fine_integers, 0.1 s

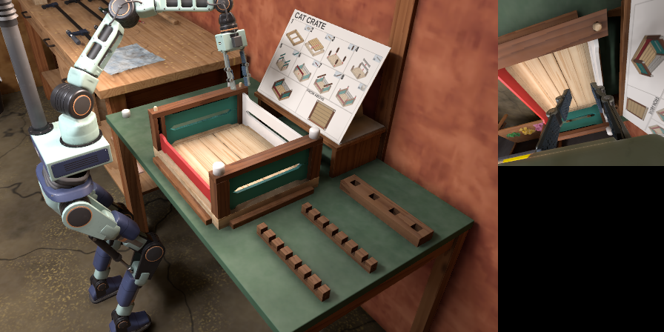R 588 -206 278, 1 -34 -94, 100 -1 1, 48. Base. Camera -235 -1504 1001, 45 68 -58, 83 -55 0
58793,-20589,27847,20443,20120,-3480,4755,0,0,0

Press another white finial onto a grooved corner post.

58820,-20564,27837,20445,20127,-3473,4756,-319,2027,3
